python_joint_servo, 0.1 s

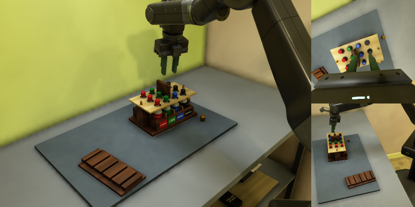R joints 51 52 49 -1 70 9, 439 -579 205, 8 -14 -99, -86 -51 0, 33. Torso joints 507. Base. Camera 396 431 621, 8 -87 -48, -100 -8 -2
arm.servo_j([0.890, 0.902, 0.861, -0.023, 1.215, 0.152])
arm.gripper.move(0.033)
torso.move(0.507)
base.move(0.000, 0.000, 0.000)

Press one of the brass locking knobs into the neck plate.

arm.servo_j([0.930, 0.969, 0.772, -0.036, 1.276, 0.262])
